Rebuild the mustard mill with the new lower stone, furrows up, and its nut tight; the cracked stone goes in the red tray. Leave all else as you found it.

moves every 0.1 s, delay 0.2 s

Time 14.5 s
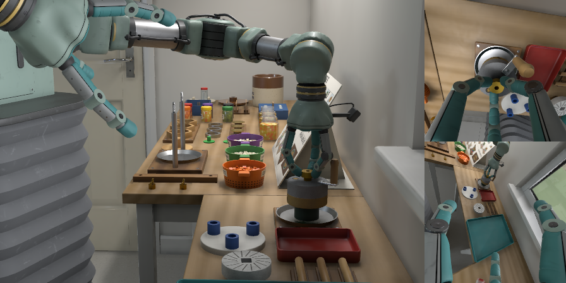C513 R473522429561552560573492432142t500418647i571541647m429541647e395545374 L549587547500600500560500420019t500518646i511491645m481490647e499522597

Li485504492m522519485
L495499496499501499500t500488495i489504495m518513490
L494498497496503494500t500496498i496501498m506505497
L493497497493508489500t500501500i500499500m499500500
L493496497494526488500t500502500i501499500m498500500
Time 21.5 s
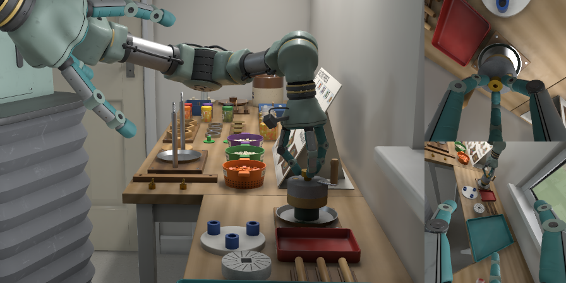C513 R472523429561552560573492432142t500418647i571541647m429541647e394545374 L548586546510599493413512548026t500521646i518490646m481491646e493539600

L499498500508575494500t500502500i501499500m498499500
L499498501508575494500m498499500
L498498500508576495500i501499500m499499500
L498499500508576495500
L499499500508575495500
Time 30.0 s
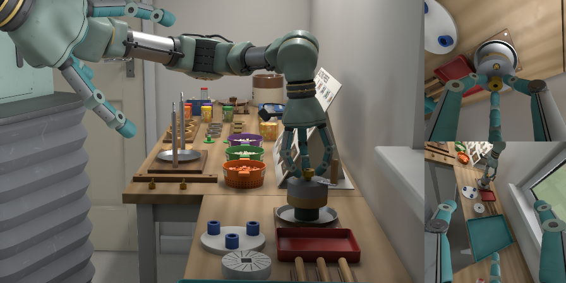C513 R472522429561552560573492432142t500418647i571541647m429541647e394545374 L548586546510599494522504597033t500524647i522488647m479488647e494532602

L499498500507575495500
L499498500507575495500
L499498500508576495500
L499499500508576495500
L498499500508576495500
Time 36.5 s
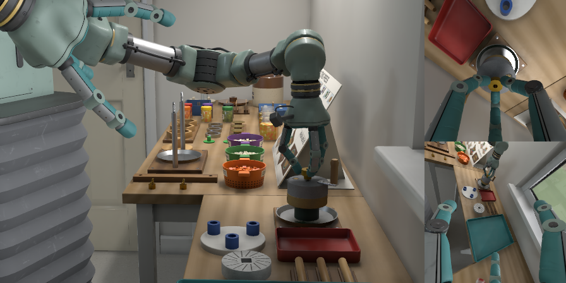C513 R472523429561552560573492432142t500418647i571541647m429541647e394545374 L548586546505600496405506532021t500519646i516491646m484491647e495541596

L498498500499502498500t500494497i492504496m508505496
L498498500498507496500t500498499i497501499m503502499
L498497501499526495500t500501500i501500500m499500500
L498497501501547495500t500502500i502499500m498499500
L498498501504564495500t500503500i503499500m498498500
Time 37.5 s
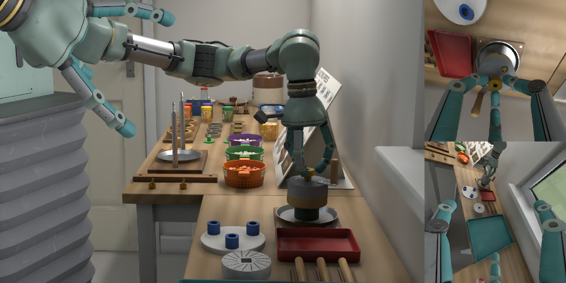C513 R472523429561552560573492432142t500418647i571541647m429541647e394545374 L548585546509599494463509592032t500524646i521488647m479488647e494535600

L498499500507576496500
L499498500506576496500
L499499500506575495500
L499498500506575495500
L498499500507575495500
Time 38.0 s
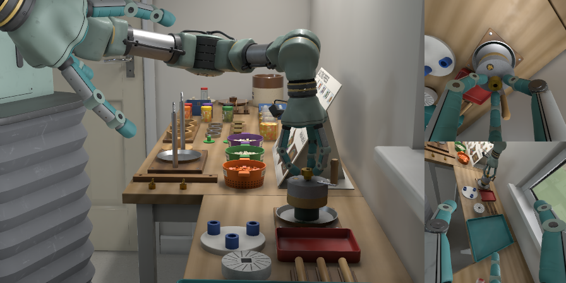C513 R472523429561552560573492432142t500418647i571541647m429541647e394545374 L548586546509599494550501586033t500524646i521488647m478488646e495531601

L498498500507576495500
L499498500507576495500
L499498500507576496500
L499498500507575495500
L499498500507575495500
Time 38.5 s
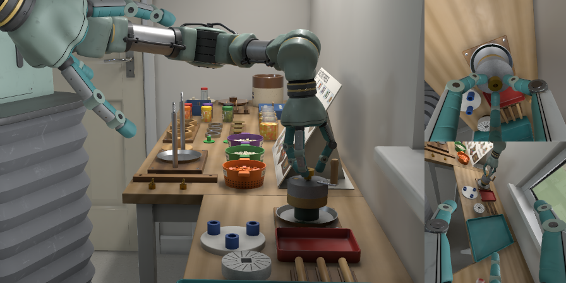C513 R472523429561552560573492432142t500418647i571541647m429541647e394545374 L548585546509599494600491503033t500524646i521488647m478488646e495526602

L499498500507576495500
L498499500507576496500
L499498500507576496500
L499499500507575496500
L499498500506576495500
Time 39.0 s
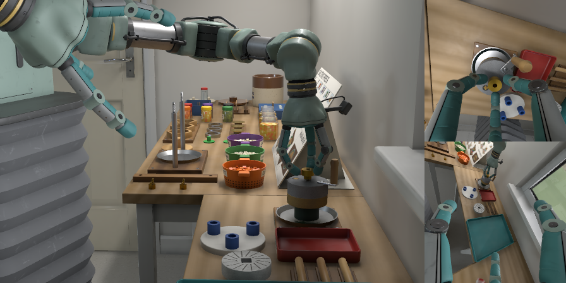C513 R472523429561552560573492432142t500418647i571541647m429541647e394545374 L548585546509599494555490417033t500524646i521488647m478488646e496523602

L499498500506576496500
L498498500507576496500
L498498500507575495500
L499499500507575495500
L499499500506576495500
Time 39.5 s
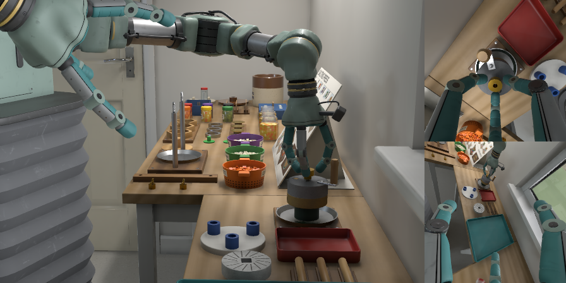C513 R472523429561552560573492432142t500418647i571541647m429541647e394545374 L548585546509599494450499414033t500524646i521488647m478488646e496519602

L499499500507576496500
L499498500507574496500
L499498500507561500500
L499498499506545503500t500497500i496502499m503501500
L500499499505526504500t500496500i495503499m504502500
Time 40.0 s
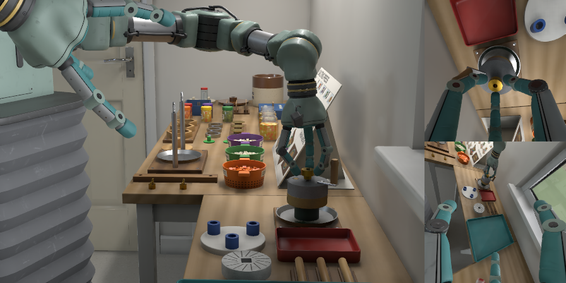C513 R472523429561552560573492432142t500418647i571541647m429541647e394545374 L548586546509599494401508486033t500524646i521488647m478488646e496517602

Lt500496500i495502500
Lt500496500i496502500m504502500
Lt500501500i496502500m504502500
Lt500501500i499500500m504502500
Lt500496498i495503497m504503497
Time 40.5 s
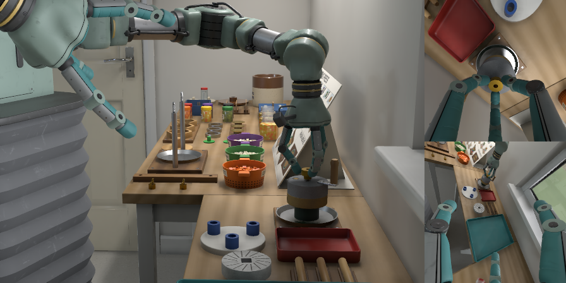C513 R472523429561552560573492432142t500418647i571541647m429541647e394545374 L548586546504600497404504527025t500521647i517490647m482490646e498515599

Lt500491497i489506495m510506495
L498499500t500488496i486508493m512507493
hold
L498499500500496500500t500490496i486507493m513507494
L498499500499478500500m513508493
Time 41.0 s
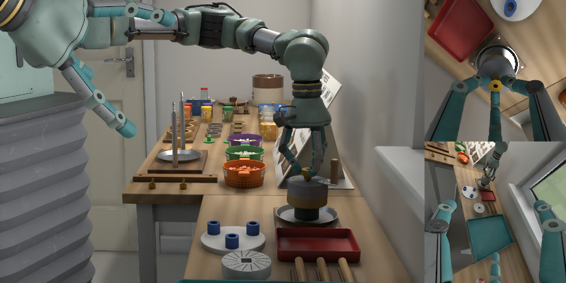C513 R472523429561552560573492432142t500418647i571541647m429541647e394545374 L548586546504600497404504527021t500519646i516491646m484490646e498515599

L499499500498455501500t500490495i486508492
L499498500497437501500
L499498500497427502500i485509492m514508493
L498498500497425502500
L498498500497424502500
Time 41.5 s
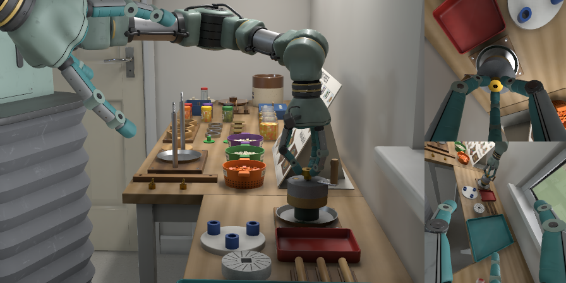C513 R472523429561552560573492432142t500418647i571541647m429541647e394545374 L548586546504600497402504483021t500519646i515491646m484490646e498517599

L498498500497423502500
L498498500497423502500
L498498500496423502500
L498498500497423501500
L498498499497423501500
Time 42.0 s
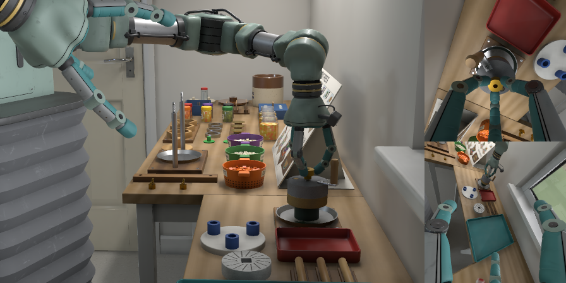C513 R472523429561552560573492432142t500418647i571541647m429541647e394545374 L548586546504600498453500412021t500519646i516491646m484490646e498519599

L498498499497423502500t500489495i484507492m513508493
L499498499496424502500
L499498499496424502500
L499498499497423502500
L499498499497423502500
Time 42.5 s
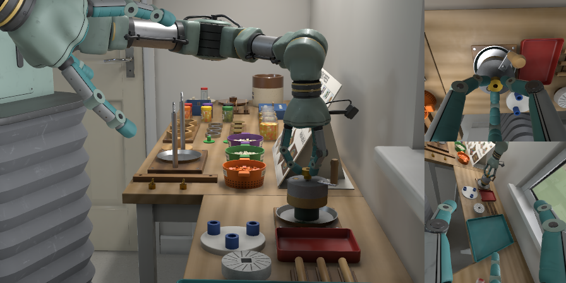C513 R472522429561552560573492432142t500418647i571541647m429541647e394545374 L548586546504600497560496420021t500519646i516491646m484490646e497523599

L499498499497423502500
L499498499497423501500
L499498499497423501500
L499498499497424501500
L499498499497424502500
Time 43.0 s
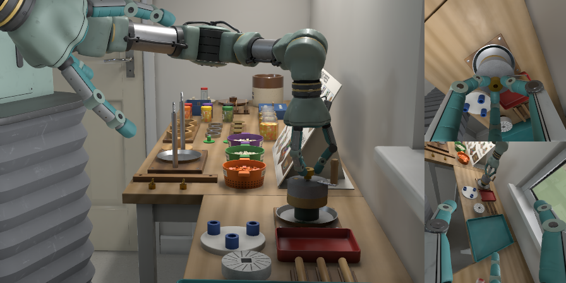C513 R472523429561552560573492432142t500418647i571541647m429541647e394545374 L548586546504600498600497509021t500519646i515491646m484490646e497527599

L499498500496424502500
L499498500497423502500
L499498500497423501500
L499498500497423501500
L499498500497423501500
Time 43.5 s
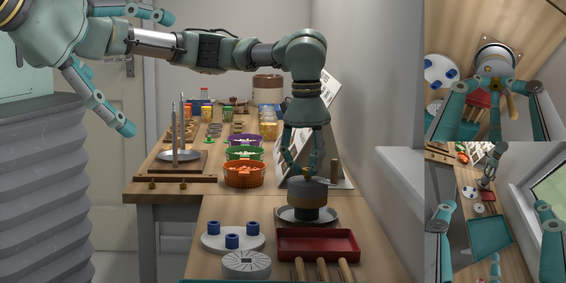C513 R472523429561552560573492432142t500418647i571541647m429541647e394545374 L548586546504600497553501585021t500519646i515491646m484490646e496531598

L499498500497423502500
L499499500497423502500
L499499500497423502500
L499498500497427502500
L499497500499446502500
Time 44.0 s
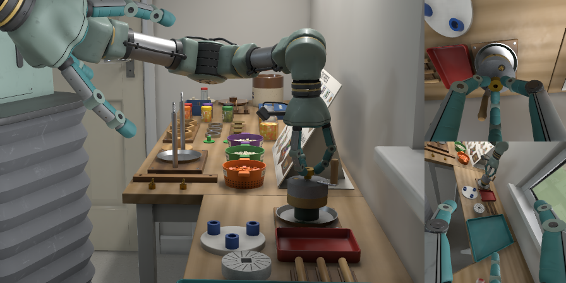C513 R472523429561552560573492432142t500418647i571541647m429541647e394545374 L548585546504600497446504584021t500519646i515490646m484491646e496537597

L499495500500468502500
L499495500501487502500
Li486508492m514506493
hold
hold
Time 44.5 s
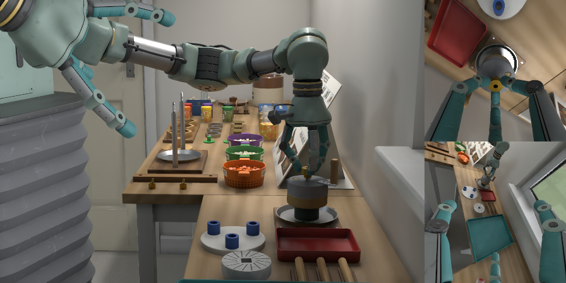C513 R472523429561552560573492432142t500418647i571541647m429541647e394545374 L548585546502600498409503541021t500519646i515490646m483491646e496539595

L498490500501501501500i487508493m513505494
L497481500501503502500t500490496i488507494
L491477502501509502500t500491496m512504495
L485478503501516501500i489506494m511504495
L479487505501522501500
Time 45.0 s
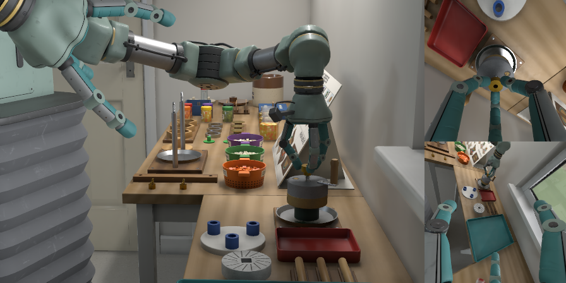C513 R472523429561552560573492432142t500418647i571541647m429541647e394545374 L548583546501600499409501542021t500519646i515491646m484490646e497537594

L476496505500525500500t500492496
L476504505500526500500t500492497
L476509505500526500500
L476513505500526500500i489506495
L476514505500526501500
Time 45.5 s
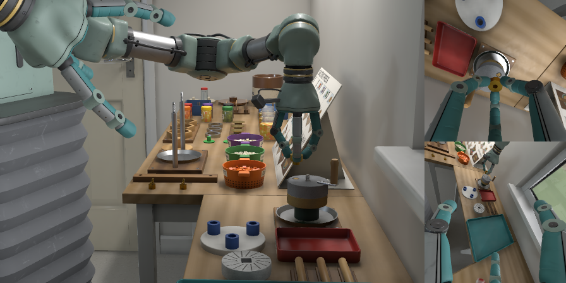C513 R472522429561551560573492432142t500418647i571541647m429541647e394545374 L541579548500600500423500564021t500519646i515490646m484490646e495533600

L475517505500526501500
L476517505500526500500
L475519505500526500500
L476519506500526500500
L476520505500526500500
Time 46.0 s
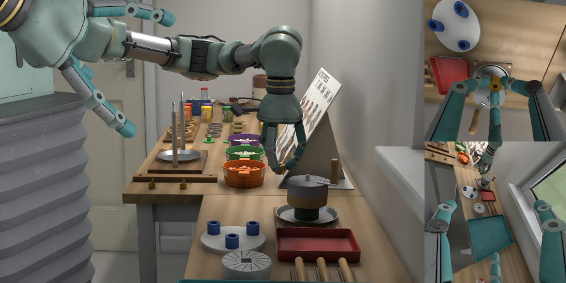C513 R472523429561552560573492432142t500418647i571541647m429541647e394545374 L533585550500600500450500586021t500519646i515490646m484490646e491535606

L476521505500526500500
L476523505500526500500
L476526505500526500500
L476530505500526500500
L476535505500525500500
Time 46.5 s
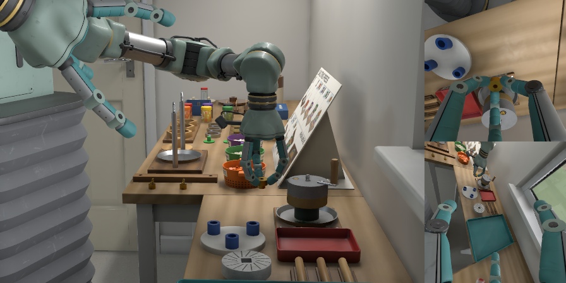C513 R472523429561552560573492432142t500418647i571541647m429541647e394545374 L524593552500600500483500598021t500519646i515490646m484490646e486536611

L480536504500521500500
L485534504500515500500
L491526502499509500500
L494518501t500495498i492505496m508503497
L497509500500502500500t500498499i497502499m503501499
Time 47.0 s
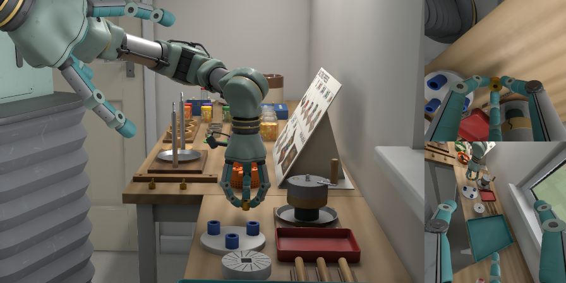C513 R472522429561552560573492432142t500418647i571541647m429541647e395545374 L516606553500600500514500599021t500519646i515490646m484490646e482538614

Lt500501500i501500500m499500500
Lt500502500i502499500m498499500
Lt500503500i503498500m497498500
Lt500504500i504498500m497498500
Lt500509500i509495500m492496500
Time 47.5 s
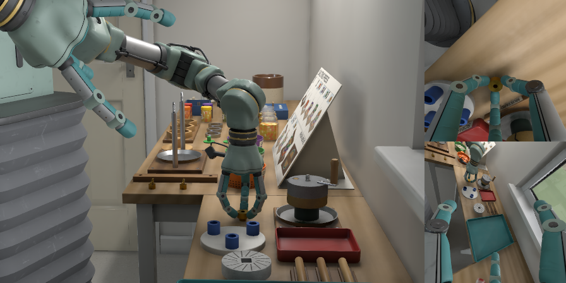C513 R472523429561552560573492432142t500418647i571541647m429541647e395545374 L515611554500600500518500598025t500521646i517489647m482489647e481540614

hold
Lt500506500i506497500
L499498500
L499491500
L499479500
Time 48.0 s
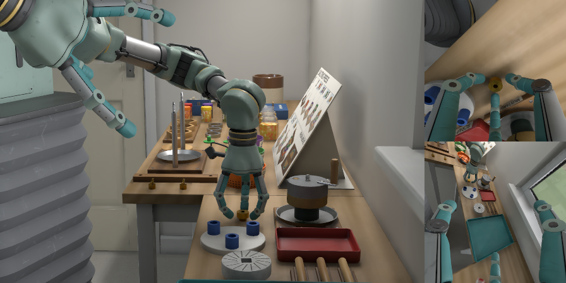C513 R472523429561552560573492432142t500418647i571541647m429541647e395545374 L515611554500600500518500598043t500530646i525485647m474485647e481540614

L502464500500503500500t500508500i508496500m492496500
L508451498500508500500t500517500i515492500m485492500
L516449497500515500500t500524500i521488500m479488500
L522455494500520500500t500519500i517490500m483490500
L526465494500524500500
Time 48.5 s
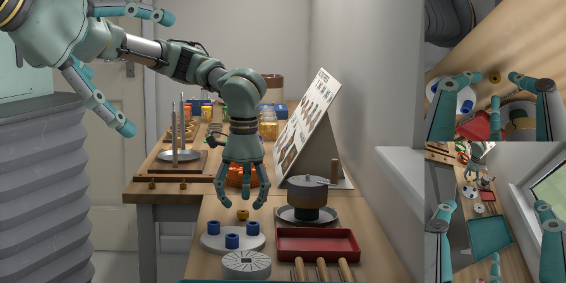C513 R472522429561552560573492432142t500418647i571541647m429541647e395545374 L516601553500600500522500598066t500542647i535479647m465480647e483535615

L528474493500526500500
L529480493500527500500
L529483493500527500500
L529486493500527500500
L529488494500527499500
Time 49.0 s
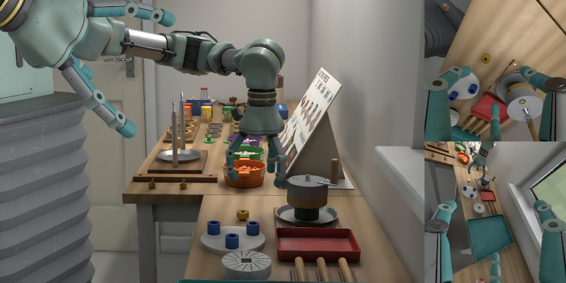C513 R472523429561552560573492432142t500418647i571541647m429541647e395545374 L525590551500600500548500587097t500557647i549471647m451472647e487532611

L529491494500527499500
L529493494500526499500
L529497493500526500500
L528502493500526500500
L526509494500525500500
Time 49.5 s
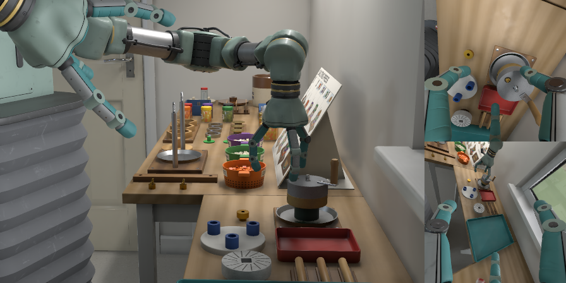C513 R472523429561552560573492432142t500418647i571541647m429541647e395545374 L537586549500600500576500565097t500557647i549471647m451472647e493529604

L521517495500521499500
L515521496500515499500t500494500i496502500m504502500
L508519498
L503514499i496502500
Lt500497500i496503500m504502500
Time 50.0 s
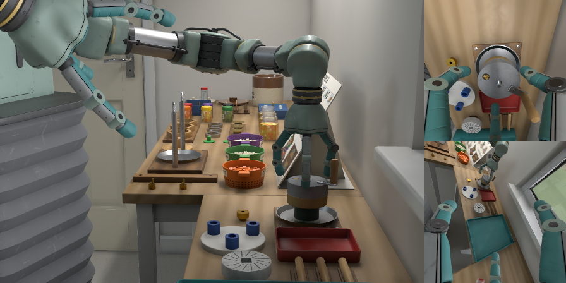C513 R472523429561552560573492432142t500418647i571541647m429541647e394545374 L548591546500600500593500537093t500554647i548472647m452472647e498531596

L499503500t500496500i496503500m504502500
Lt500496500i496503500m504502500
Lt500495500i496502500m504503500
Lt500501500i496502500m504503500
Lt500499500i499500500m501501500
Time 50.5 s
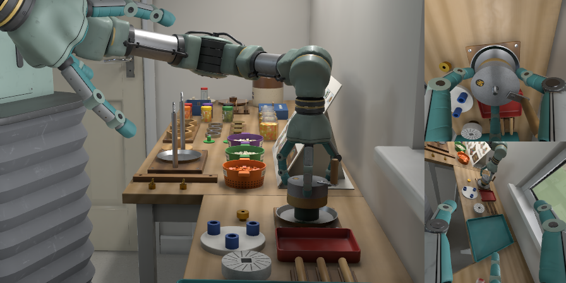C513 R472522429561552560573492432142t500418647i571541647m429541647e394545374 L548594546500600500593500536082t500549647i543475647m457475647e498532596

Lt500491499i488507498m511506498
L499498500t500481497i478513495m522512495
L499494500t500475495i470517491m529517491
L498488500t500476494
L498480500
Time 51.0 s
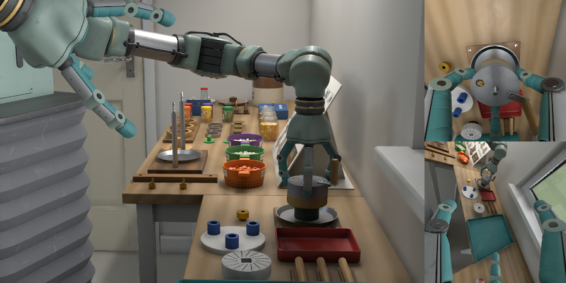C513 R472523429561552560573492432142t500418647i571541647m429541647e394545374 L548594546500600500593500536078t500547647i541477647m459477647e498532596

L498473500
L498465501i472517491m529516491
L497459504500501500500
L492462513500503500500
L486471524500506500500
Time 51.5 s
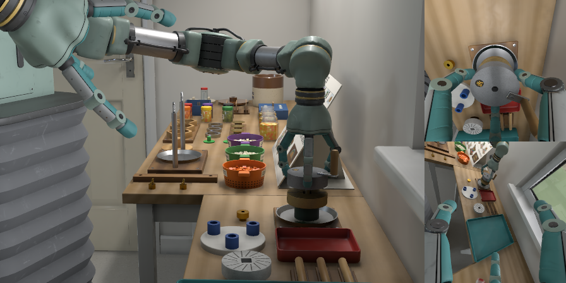C513 R473523429561552560573492432142t500418647i571541647m429541647e394545374 L548588546500600500593500536076t500545646i540476647m460477647e498529596

L479490538500509500500
L474508548500511500500
L472523554500512500500
L471532555500512500500
L473539552500511500500
